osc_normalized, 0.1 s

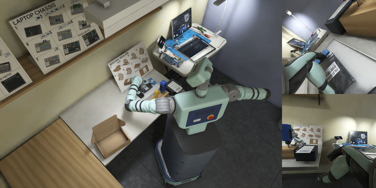R 320 -230 99, 10 74 -67, 97 8 23, 54, tips 13 6 105, 18 73 105, 4 73 105. L 523 205 10, 1 -2 -100, -46 89 -2, 81, tips 13 20 97, 18 -99 97, 3 -99 102. Base. Camera -645 592 1597, 57 -16 -81, -27 -96 1

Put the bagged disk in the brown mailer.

[0.002, 0.001, -0.001, 0.000, 0.000, 0.000, -0.36, 0.000, 0.000, 0.000, 0.000, 0.000, 0.000, 0.000, 0.000, 0.000, 0.000, 0.002, 0.109, 0.000, 0.000, 0.000, -1.00, 0.000, 0.000, 0.000, 0.000, 0.000, 0.000, 0.000, 0.000, 0.000, 0.000, 0.000, 0.000]
